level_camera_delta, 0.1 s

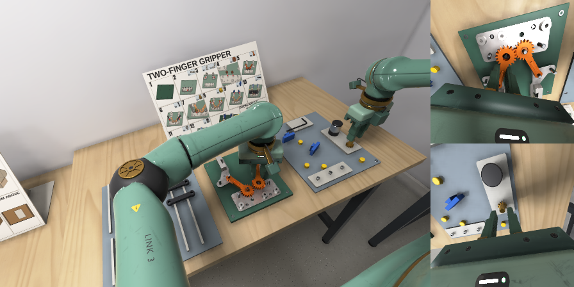R 396 497 472, 0 100 0, 93 0 38, 23. L 75 514 361, 0 100 0, -100 0 5, 13. Base. Camera 556, -7 72 69, 99 10 0

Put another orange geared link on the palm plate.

R500500500 L502504500500497507487 B500500500
